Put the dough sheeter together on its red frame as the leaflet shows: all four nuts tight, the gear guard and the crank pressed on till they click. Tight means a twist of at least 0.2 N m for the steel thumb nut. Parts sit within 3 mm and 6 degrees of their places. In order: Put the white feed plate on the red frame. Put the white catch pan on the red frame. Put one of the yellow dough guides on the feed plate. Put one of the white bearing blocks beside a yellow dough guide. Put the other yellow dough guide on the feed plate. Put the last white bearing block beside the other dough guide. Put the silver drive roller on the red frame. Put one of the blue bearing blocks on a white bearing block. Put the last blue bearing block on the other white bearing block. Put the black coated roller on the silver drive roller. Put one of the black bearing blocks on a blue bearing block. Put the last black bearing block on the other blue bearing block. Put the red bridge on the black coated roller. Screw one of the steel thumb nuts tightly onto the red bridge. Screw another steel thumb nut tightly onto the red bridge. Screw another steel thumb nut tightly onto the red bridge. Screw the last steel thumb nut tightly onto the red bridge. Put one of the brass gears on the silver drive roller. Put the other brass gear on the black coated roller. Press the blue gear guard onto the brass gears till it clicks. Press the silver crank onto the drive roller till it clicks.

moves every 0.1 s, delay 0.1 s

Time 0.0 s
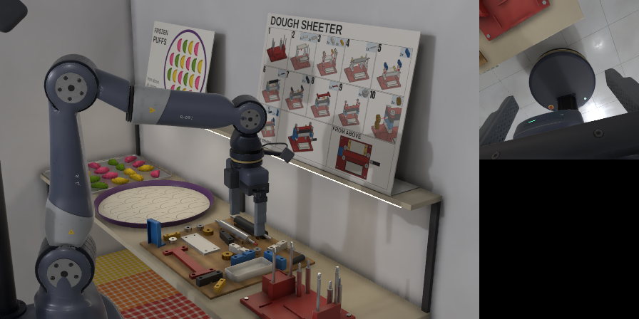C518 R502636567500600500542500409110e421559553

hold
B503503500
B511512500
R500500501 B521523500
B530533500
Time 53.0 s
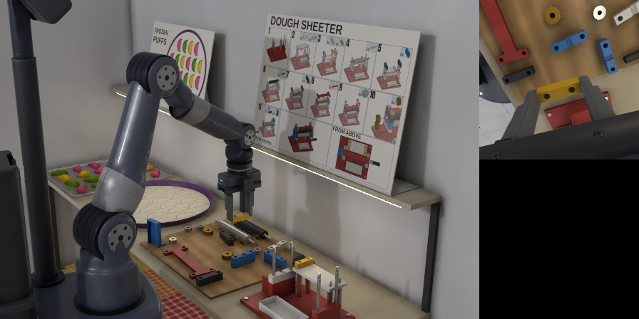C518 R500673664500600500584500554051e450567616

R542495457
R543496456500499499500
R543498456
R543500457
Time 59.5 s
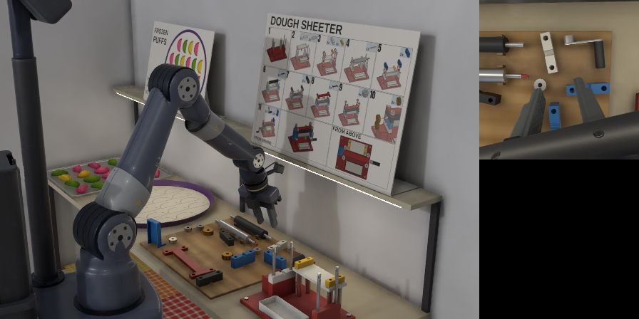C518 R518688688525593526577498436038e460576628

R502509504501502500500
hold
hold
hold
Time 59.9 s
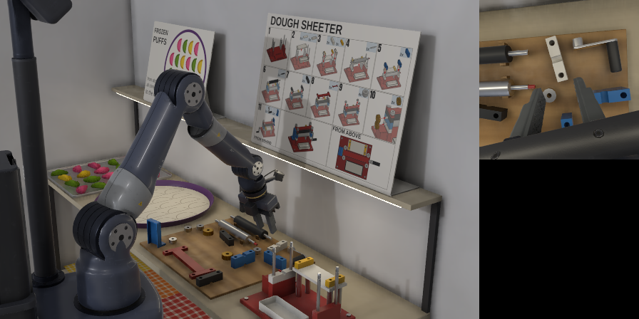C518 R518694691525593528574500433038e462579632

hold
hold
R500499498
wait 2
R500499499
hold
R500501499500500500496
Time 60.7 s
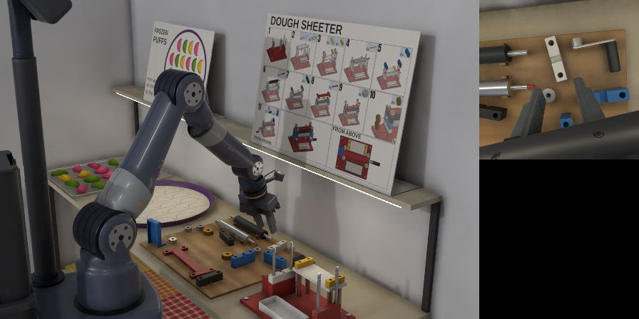C518 R518694691525593528574500433038e462579631

R502507501
R505515504501500500500
R507523507
R508528507
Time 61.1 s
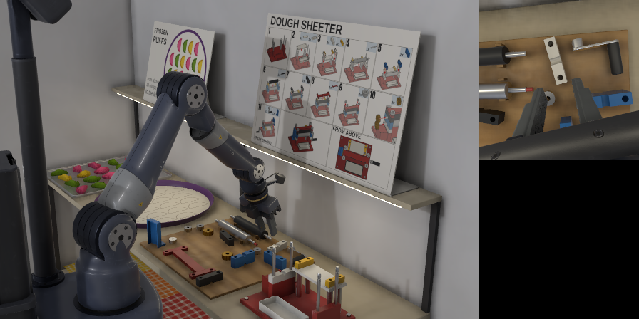C518 R519697692525593528574500433034e464581633

R506525507
R505519505
R503514503
R502510502
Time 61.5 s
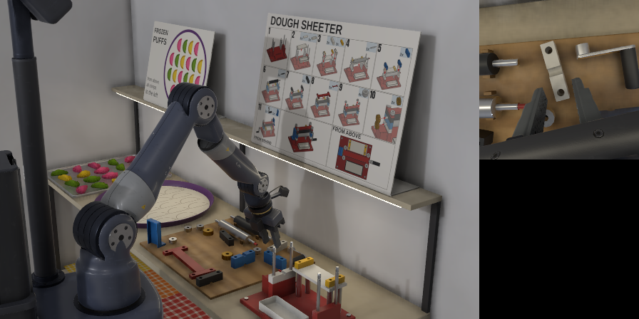C518 R522708695525593528574500433034e470589639

R501505501
hold
hold
R500499499500500500475
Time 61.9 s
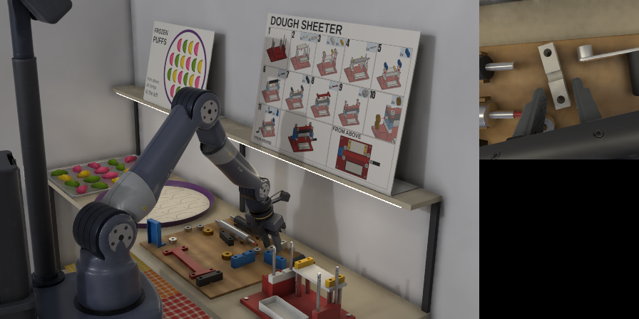C518 R523711696525593528574500433034e471591640

R500499499
hold
hold
hold
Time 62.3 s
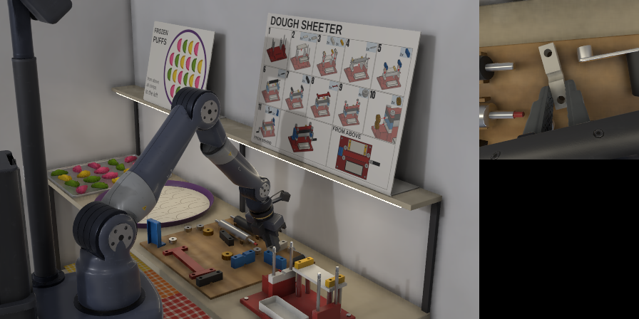C518 R523711696525593528574500433018e471592640

hold
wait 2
R500487498
R501475495
R503463483500502500500
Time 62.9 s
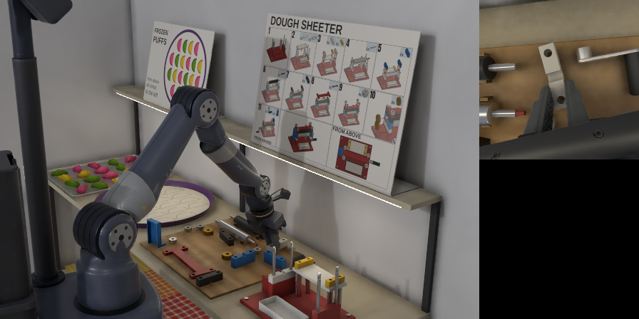C518 R523708696525593528574500433017e471590640

R506458470500503500500
R508459458500503500500
R510463452500503500500
R511466449499503500500
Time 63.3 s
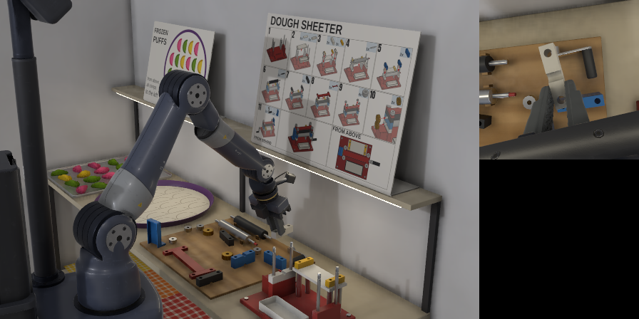C518 R526691682527592527571500430017e466579628

R511469447499503501500
R512471446500503501500
R512473445500503500500
R512474443499503500500
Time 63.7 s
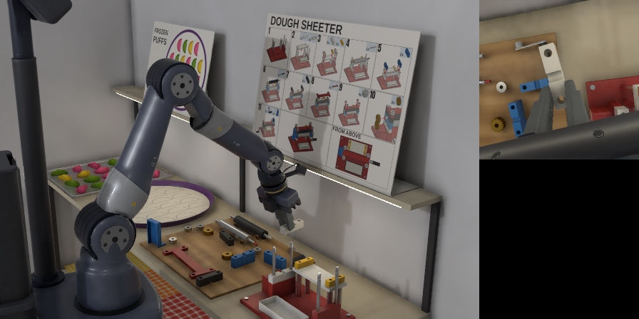C518 R532676657527593526568501426017e459568609

R512477443499503500500
R513479443499503500500
R513481442499504500500
R513483442500504500500
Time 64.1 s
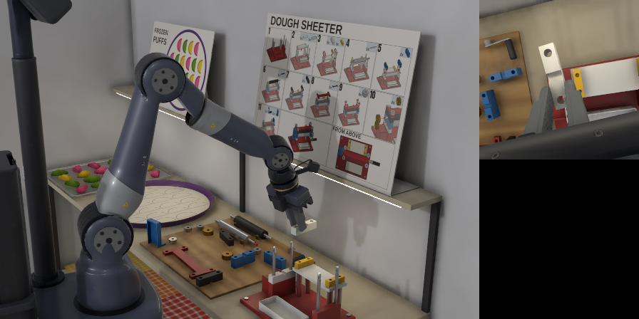C518 R537668635528593524565500424017e455565600

R513485440500503500500
R513489440499503500500
R514493440499504500500
R513501446499504500500
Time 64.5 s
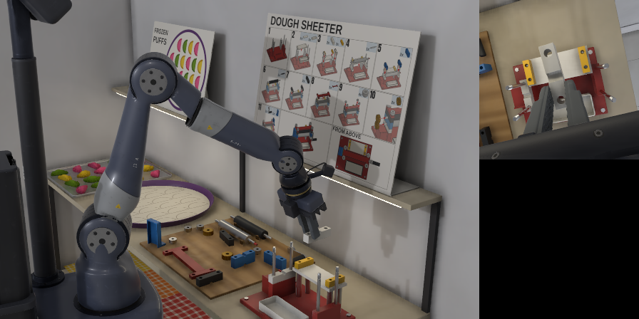C518 R543662609529593523561500421017e453563592

R510510456499503499500
R507515471500502499500
R503516486500502500500
R501510495
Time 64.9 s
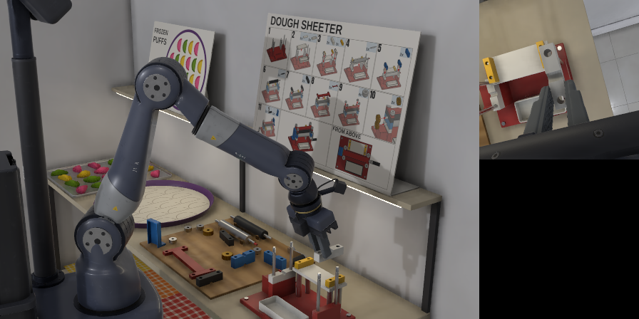C518 R547666593531593522558500418017e458565586

R500503499
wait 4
R499500501
hold
hold
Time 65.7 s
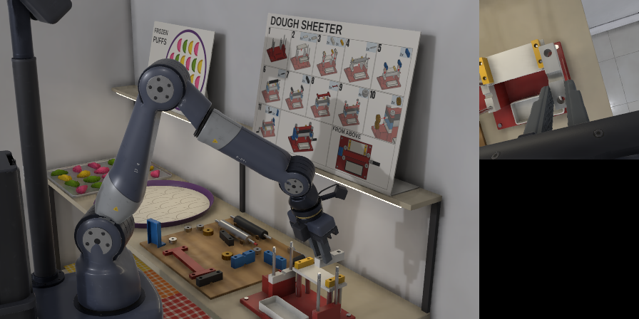C518 R547668593531593521557500418017e459566586

hold
R499500500
R499503500
R500505500
R500506500
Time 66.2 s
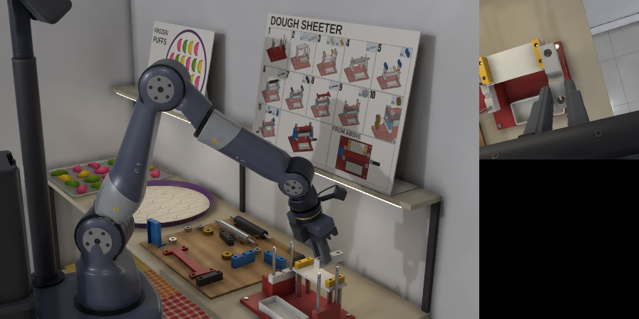C518 R547669593531593521557500418017e460566586

R500505501
R500505501
R499505500
R499505500
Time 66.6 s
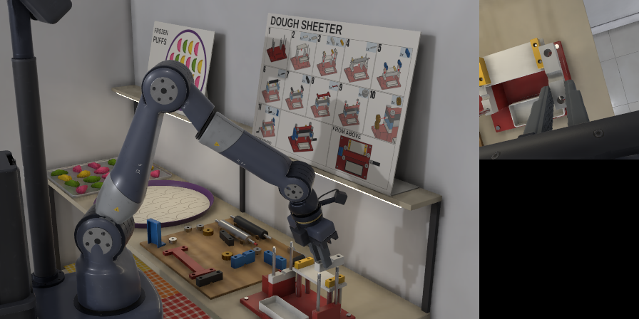C518 R547672593531593521557500418017e461567586

R499505500
R499505500
R500505499
R500505499
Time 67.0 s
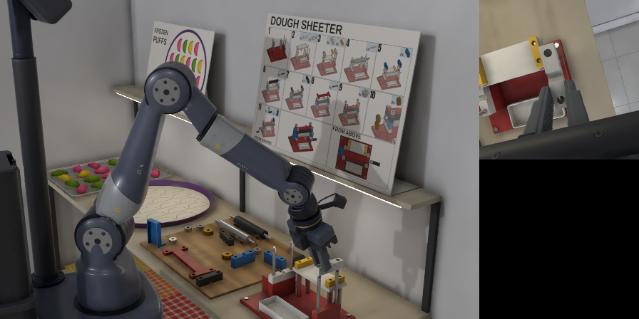C518 R547674593531593521557500418017e462567586

R500505500
R499505500
R499505500
R500505500
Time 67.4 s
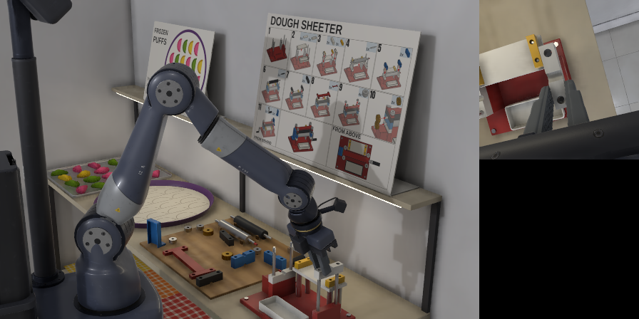C518 R547677593531593521557500418017e464568586

hold
hold
R499501500
R499509500
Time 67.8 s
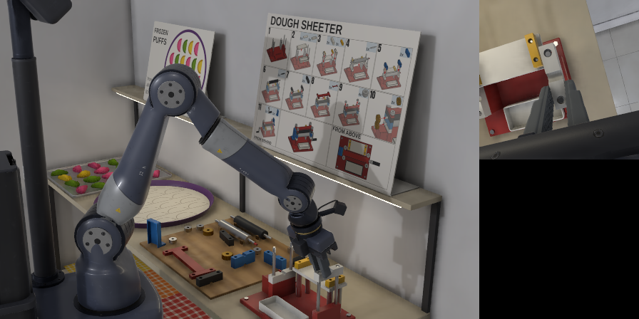C518 R547678593531593521557500418017e465569586

R500519500
R500527499
R500529500
R500528500
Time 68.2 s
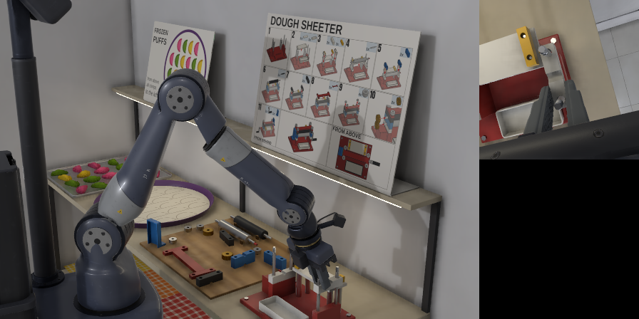C518 R547689593531593521557500418017e471572585

R500526500
R500520500
R500512500500500500510
R500506500500500500508
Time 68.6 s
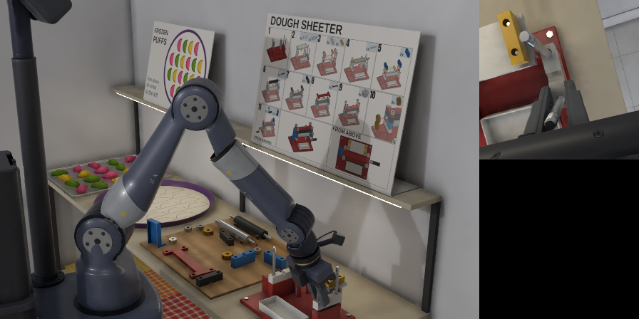C518 R547697593531593521557500418017e476576585

hold
hold
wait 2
R497489498
R495476497
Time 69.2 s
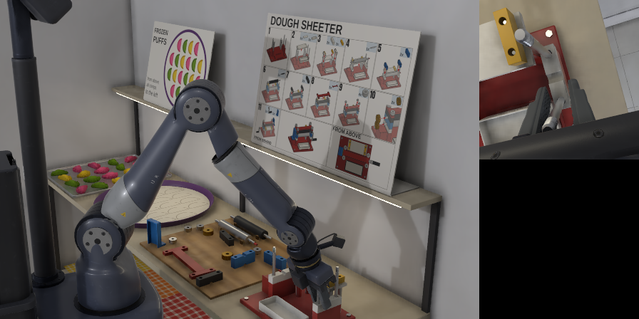C518 R547698593531593521557500418025e477577585

R493460495
R492451494
R492452494
R493462497500501500500
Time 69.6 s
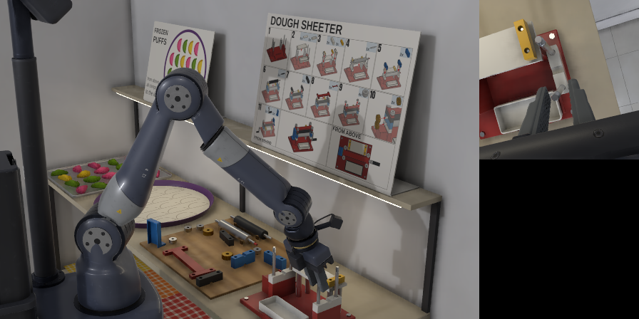C518 R545682591531593521557500418025e466569585

R493477507502506502500
R490490519503513505500
R485500535504517506500
R481502548504519506503
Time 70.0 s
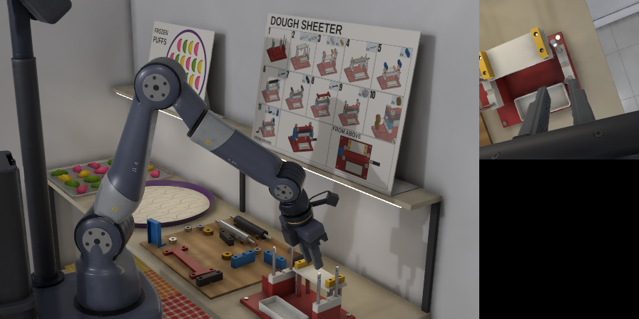C518 R540672596529594520546505411025e456564588

R479503555504519507500
R478503557504519506503
R478504556504519506500
R478505555504518506504
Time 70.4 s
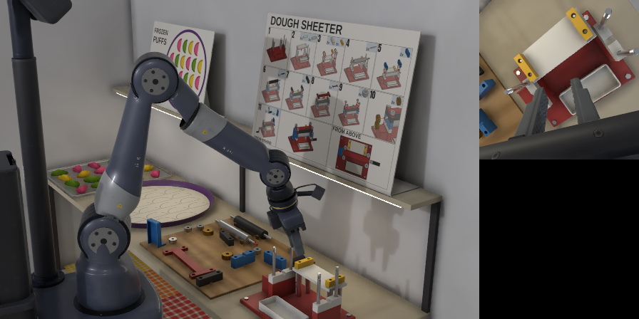C518 R532673617526595518522512403031e453563595

R479507556504517505500
R479507557504517505504
R478506557504517505500
R478507557503517505503
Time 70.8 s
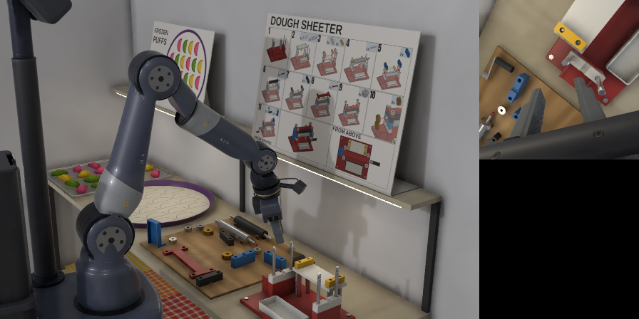C518 R523676641523596516495517402039e452564604

R479508557503517505500
R479508557503518505500
R479508556503517505500
R480508556503517504500
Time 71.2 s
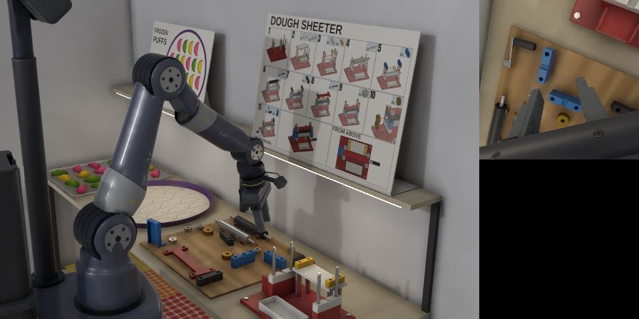C518 R512680669520597513465520408042e453569619

R480509555503517504500
R479510555502517505500
R480512556502518505500
R480513555502519504500
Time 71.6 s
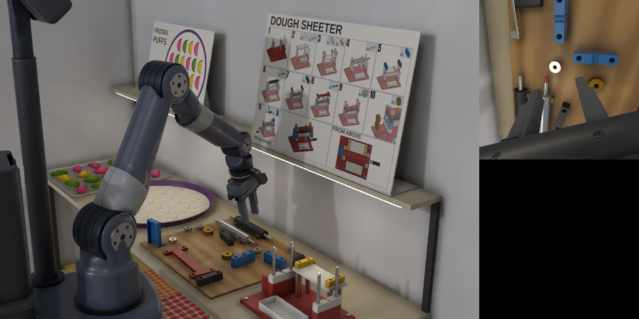C518 R504683691517598511445519419042e454574630

R483514549502518504500
R485515543502517504500
R490514530502513503500
R495511516502508502500
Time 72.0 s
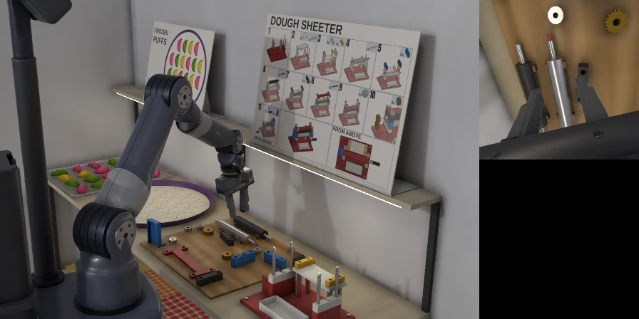C518 R497690713513599509424516437042e454585646

R498506506501504501500
hold
R500500499
hold
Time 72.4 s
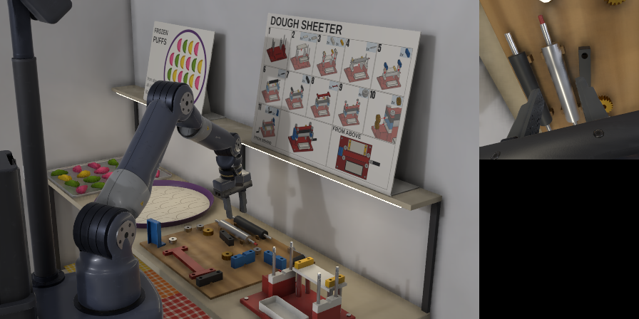C518 R495693718512599509419515443042e455589649

hold
hold
R500498498
R500498497
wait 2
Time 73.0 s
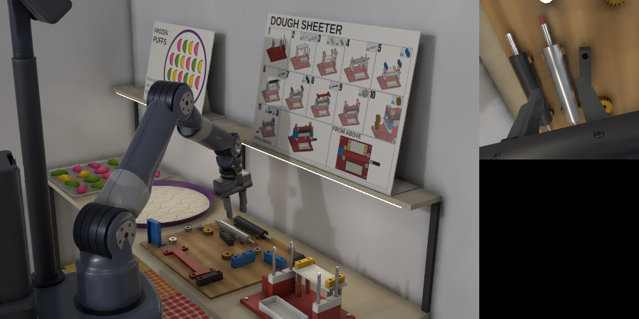C518 R495693717512599509419515443042e455589649

hold
R501508500
R502517502
R503527503
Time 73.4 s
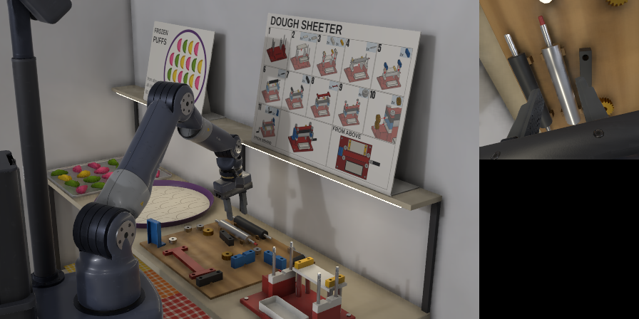C518 R496697718512599509419515443042e456591651

R504530503
R504527502
R503520501
R501515500
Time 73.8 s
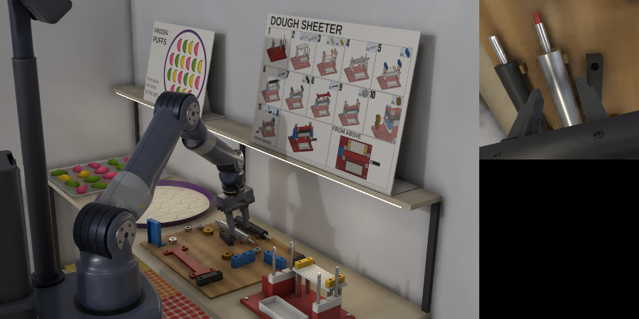C518 R497708719512599509419515443042e458597655

R501511500
R500505500
R500501499
hold
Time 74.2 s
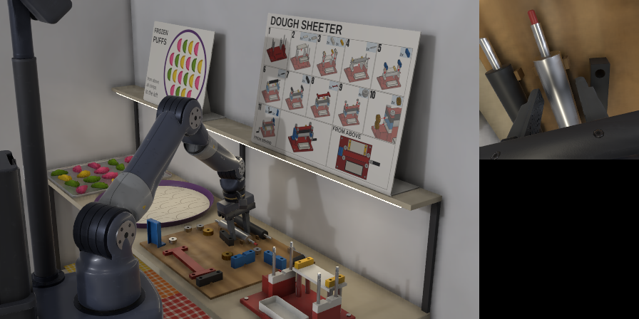C518 R498712720512599509419515443042e459600656

R500499499500500500478
hold
hold
hold
hold
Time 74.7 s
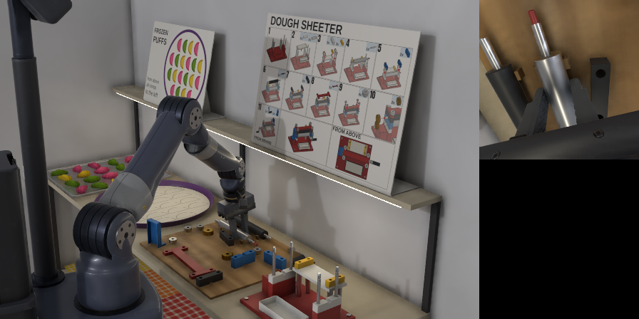C518 R498712720512599509419515443030e459600656

hold
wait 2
R500488498501500499500
R501474496501500498500
R504459489503500496500
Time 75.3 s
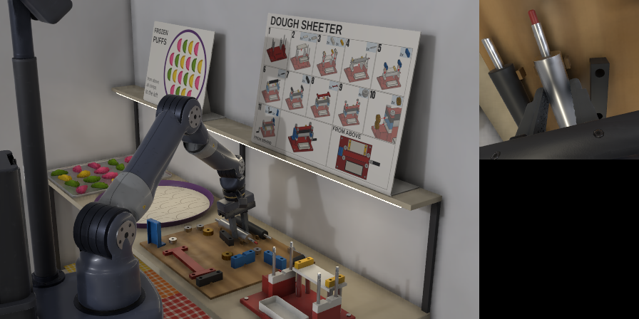C518 R498709719513599509419516443029e459599656

R508452478505500494500
R514451465506500492500
R517458457506500492500
R519466451506500492500
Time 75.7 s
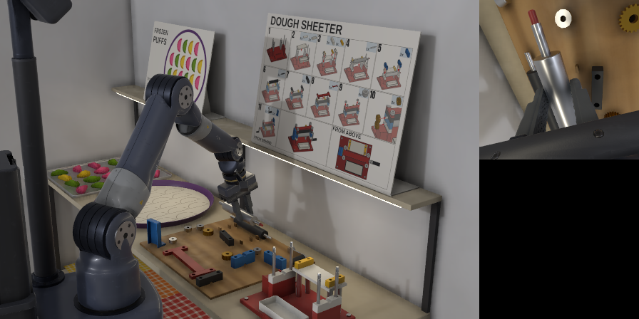C518 R503690708523596516421528445029e455584644

R520470448506500492500
R520475447506501492500
R521478445505500492500
R521481443505500492500
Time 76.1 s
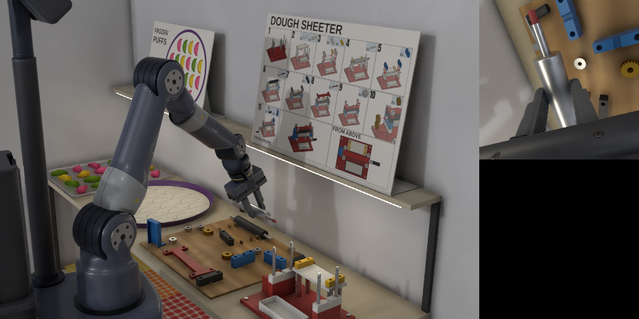C518 R512679686534591525426542448029e451571625

R521483443506500492500
R522486443506500492500
R522488443506500492500
R518492453504501493500
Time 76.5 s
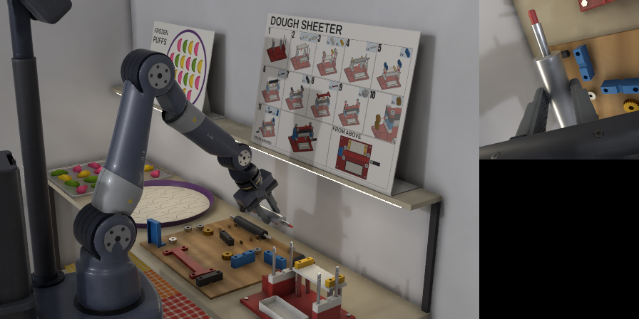C518 R521672662544584532432555452029e448564609

R513495465503501494500
R511496470503500496500
R511497470503500496500
R511497471503500496500
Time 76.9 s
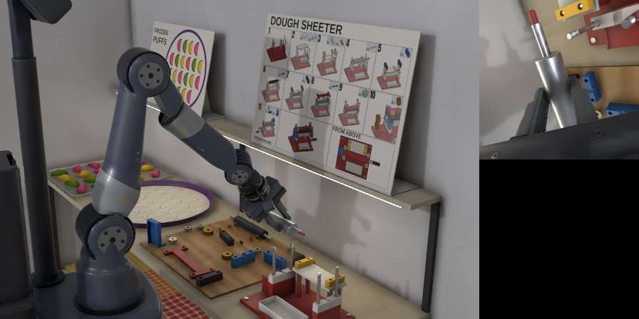C518 R528670645552577536436563456029e446562600

R510498471503500496500
R510498471503499496500
R512499469504499495500
R515502462505500494500
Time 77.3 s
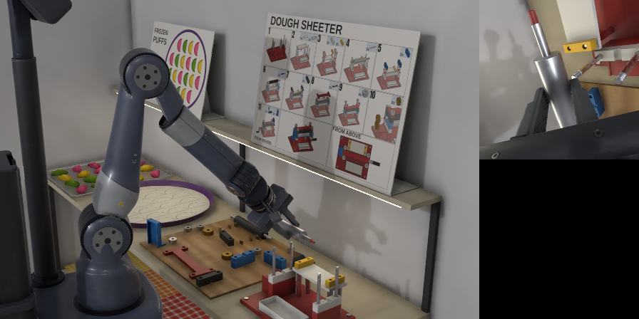C518 R532670634555573539440568458029e447562597

R518503454505501492500
R518508452505500491500
R518515453506500491500
R513523465505500493500
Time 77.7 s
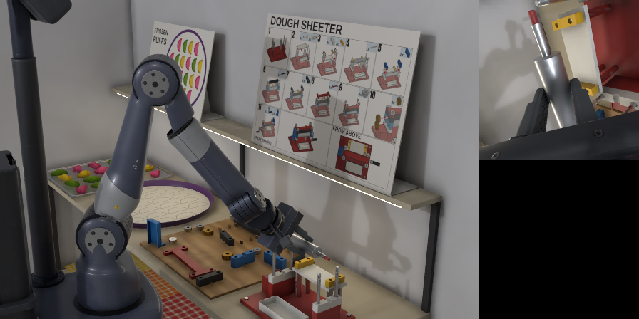C518 R541674612564562546450579465029e459566587

R507529480503500495500
R503528492
R500523498
R499513500
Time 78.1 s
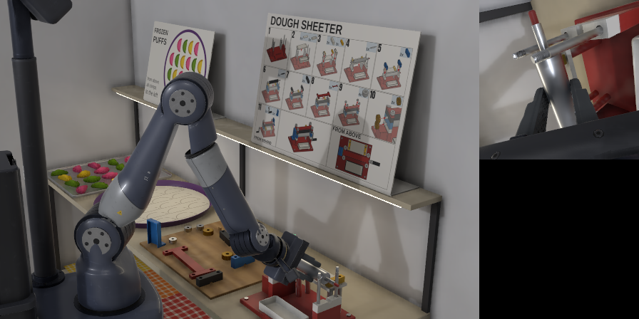C518 R543685606567557547453582467029e471572583

hold
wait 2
R499498500501500500500
R499499500
R499502500
